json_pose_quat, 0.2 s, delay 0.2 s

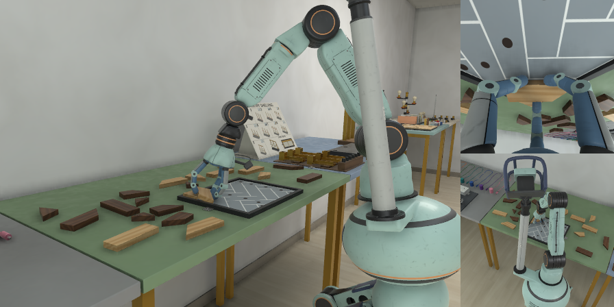R 361 308 824, 20 21 -96, -27 95 15, 43, tips 0 -26 145, 21 9 144, -35 19 147. Base. Camera -335 1126 1130, 59 -79 -17, -80 -61 2
{"arm": {"position": [0.361, 0.308, 0.824], "rotation": [0.115, -0.129, 0.981, 0.093], "gripper": 0.043, "thumb": [0.000, -0.026, 0.145], "index": [0.021, 0.009, 0.144], "middle": [-0.035, 0.019, 0.147]}, "base": [0.000, 0.000, 0.000]}

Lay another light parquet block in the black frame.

{"arm": {"position": [0.361, 0.308, 0.825], "rotation": [0.115, -0.129, 0.981, 0.094], "gripper": 0.052, "thumb": [0.000, -0.032, 0.145], "index": [0.026, 0.012, 0.145], "middle": [-0.039, 0.022, 0.147]}}
